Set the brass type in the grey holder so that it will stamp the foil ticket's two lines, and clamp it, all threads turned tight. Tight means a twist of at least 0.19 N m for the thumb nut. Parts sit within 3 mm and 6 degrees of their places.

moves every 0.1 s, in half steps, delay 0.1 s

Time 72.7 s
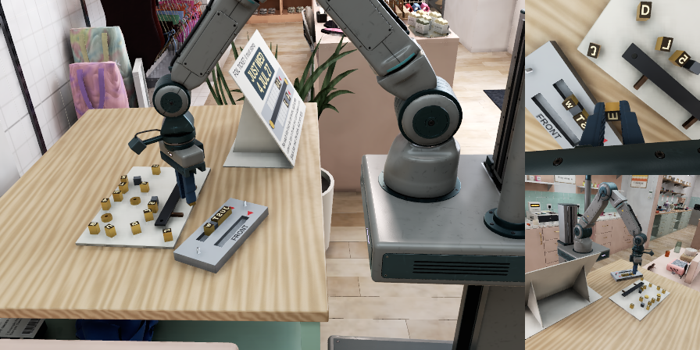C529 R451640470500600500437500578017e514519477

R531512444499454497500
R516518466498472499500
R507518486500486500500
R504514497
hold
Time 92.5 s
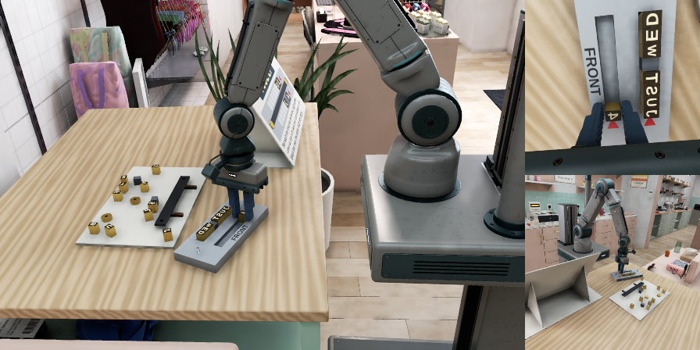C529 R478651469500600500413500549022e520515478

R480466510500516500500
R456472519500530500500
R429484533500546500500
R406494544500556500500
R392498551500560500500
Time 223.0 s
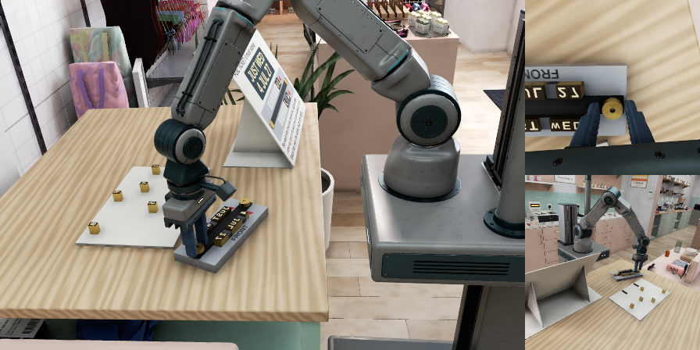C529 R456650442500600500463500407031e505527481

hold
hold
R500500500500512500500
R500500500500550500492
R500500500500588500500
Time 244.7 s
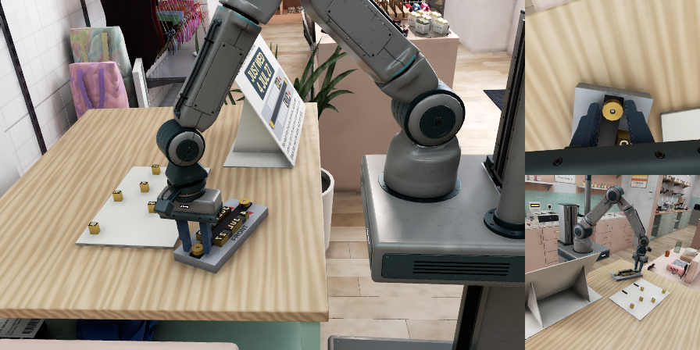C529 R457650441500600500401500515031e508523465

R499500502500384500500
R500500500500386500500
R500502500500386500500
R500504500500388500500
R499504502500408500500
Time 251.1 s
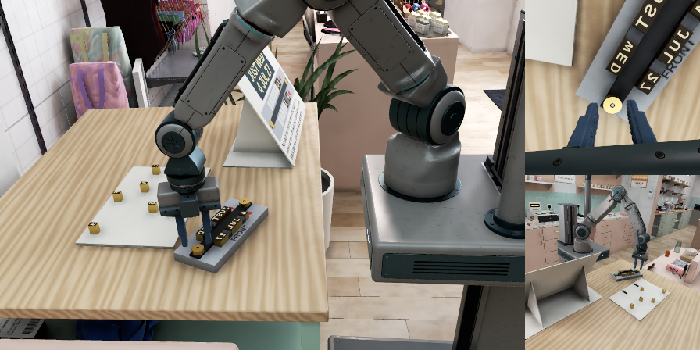C529 R457645443500600500599500512034e518523438

R482492595500446500500
R476498617500436500500
R475498629500434500500
R475498634500432500500
R475500634500432500500
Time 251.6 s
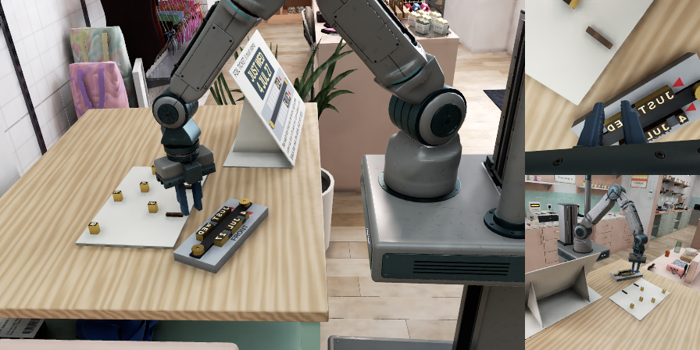C529 R452642469500600500581500558020e513521456

R475500634500432500500
R476500626502434501500
R480502612501438503500
R484508585499448502500
R489514557500464500500
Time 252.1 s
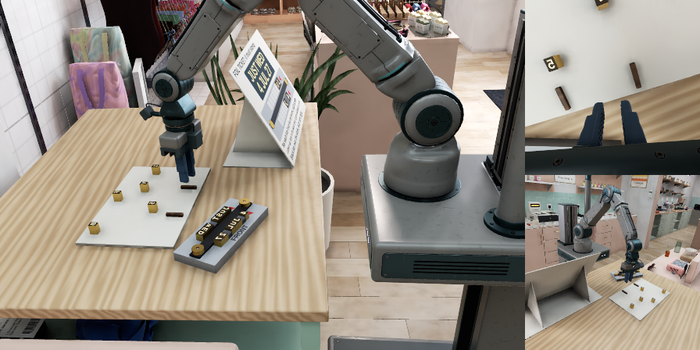C529 R446642502500600500533500594020e507525479

R493516530502480501500
R498514510502492501500
R499508502
R500504500
R500502500500500500500
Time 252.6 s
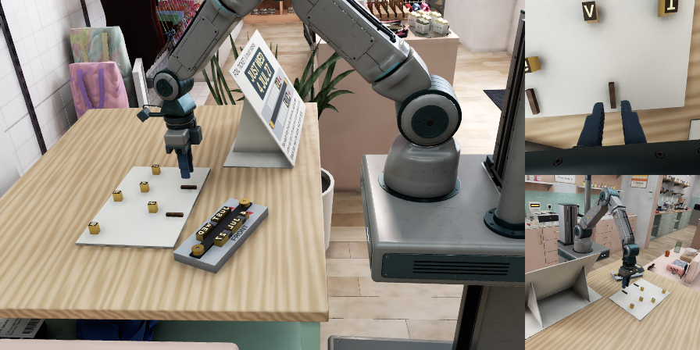C529 R444646511500600500515500599020e505528485

hold
hold
R491506500
R479518503
R478532505
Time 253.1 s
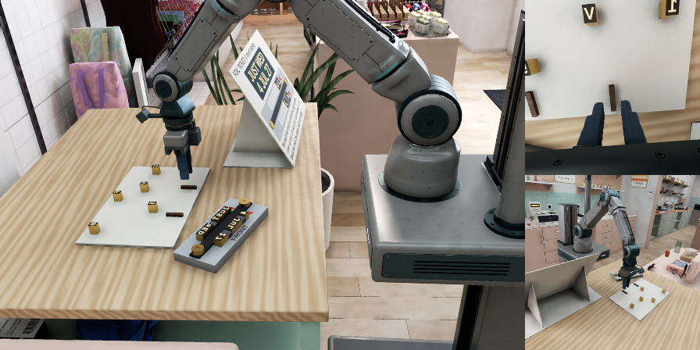C529 R443647511500600500515500599020e504529485

R488540503
R497534501
R500522500
R500510500
hold
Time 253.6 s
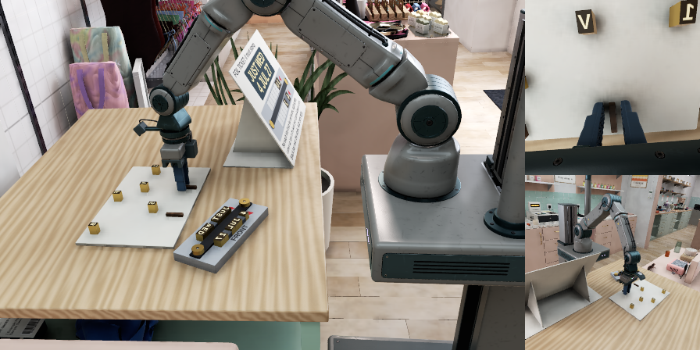C529 R440655511500600500515500599020e499535487

hold
R502500501500500500480
hold
R500502500
hold
hold
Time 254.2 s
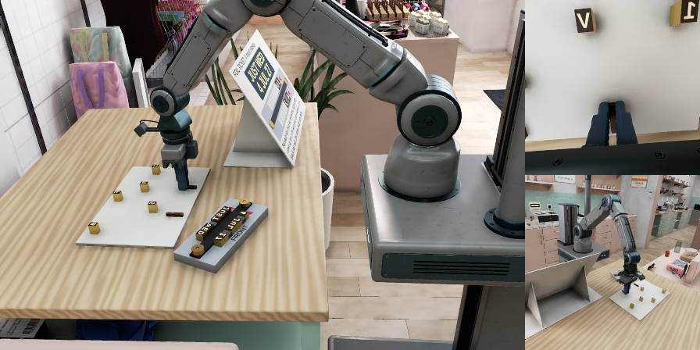C529 R441655511500600500515500599008e499535487

hold
R498500499
R498500495
R495500487
R492500474
R486500460
R482500449500500500500
R479500441
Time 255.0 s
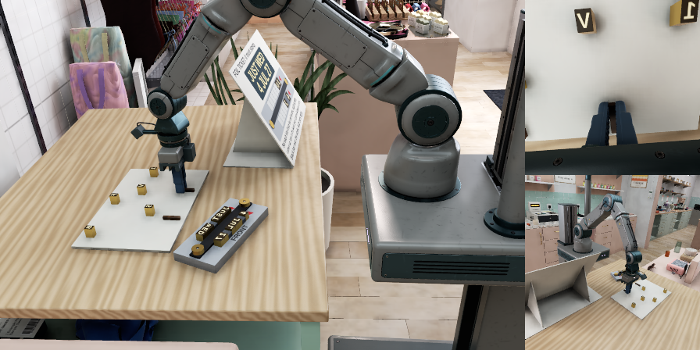C529 R439655507500600500516500599008e498535484

R477500436
R473500434500500500500
R472500436
R472500443497500501500
R473500450497500501500
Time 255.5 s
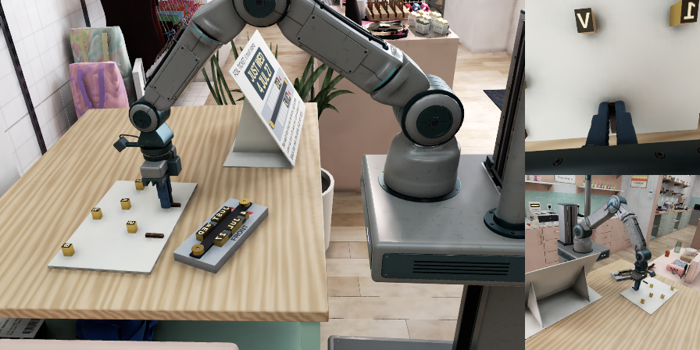C529 R432655491500600501518499598008e496537475

R476500462
R482500472500500500500
R490500484
R494500493
hold
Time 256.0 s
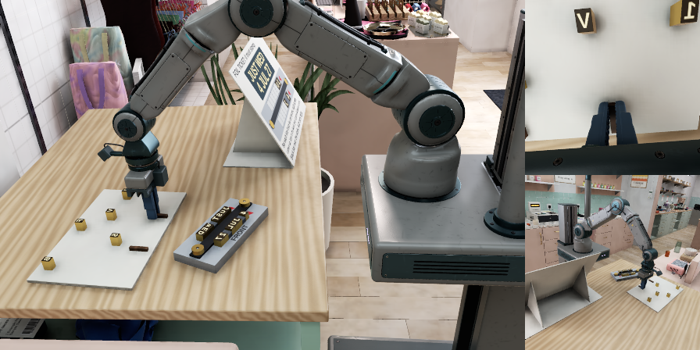C529 R427655481500600500519500598008e494540470

hold
R500500500500500500512
hold
hold
hold
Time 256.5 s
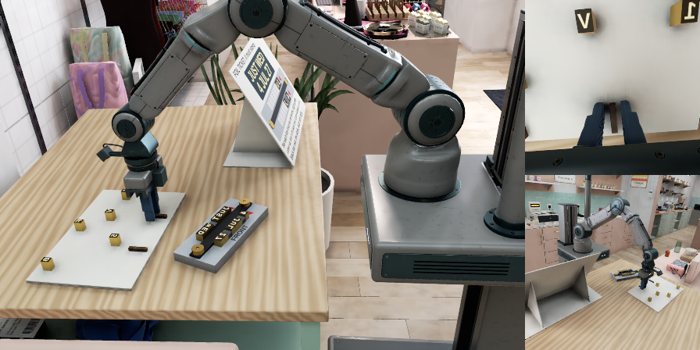C529 R427655481500600500519500598020e493540470

R502498501
R500488500
R500472500
R504454500
R516438499500500500540e531460490
R541426493500500500540
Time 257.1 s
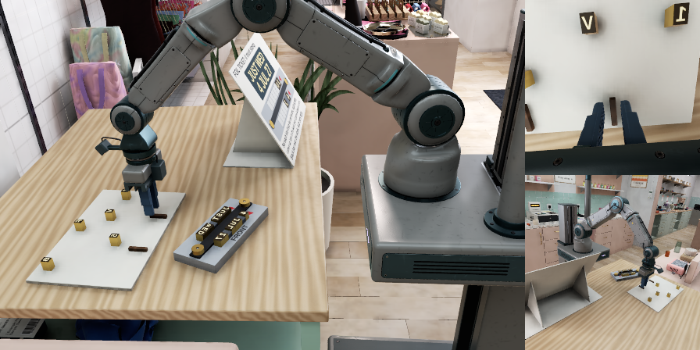C529 R427650481500600500519500598020e496537470

R568422488500500500540
R598428484500500500527
R616438479
R611456479
R592476483
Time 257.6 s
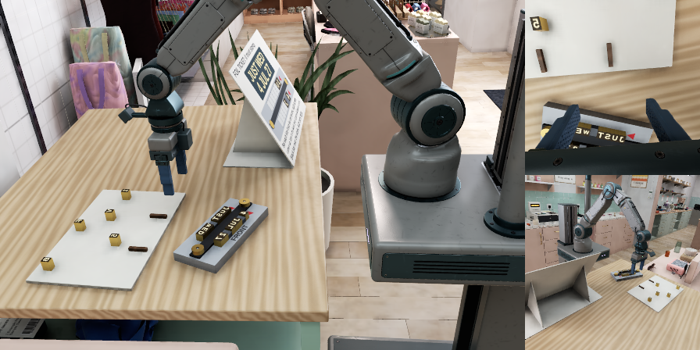C529 R447631477499600500519500598080e516517467

R560492490
R531498495
R512500497
hold
hold
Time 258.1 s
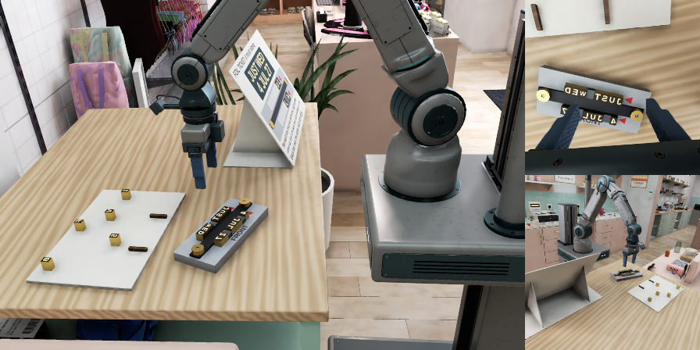C529 R461628475500600500519500598080e527510466

hold
hold
hold
hold
hold
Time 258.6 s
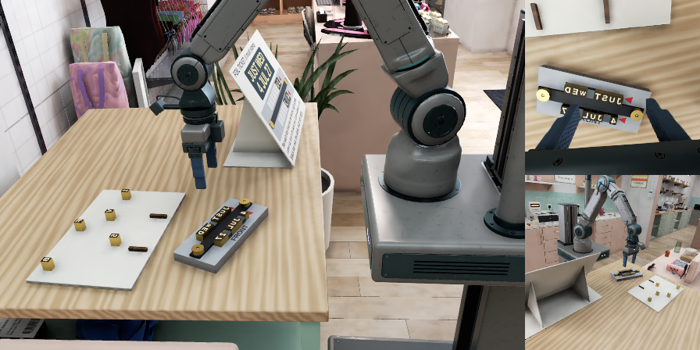C529 R461628475500600500519500598080e527510466

hold
hold
hold
hold
hold
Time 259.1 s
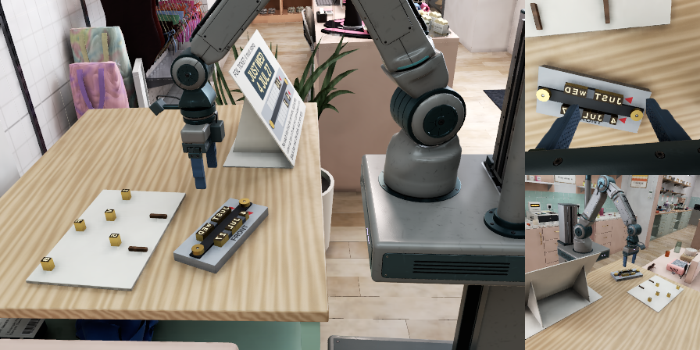C529 R461628475500600500519500598080e527510466

done
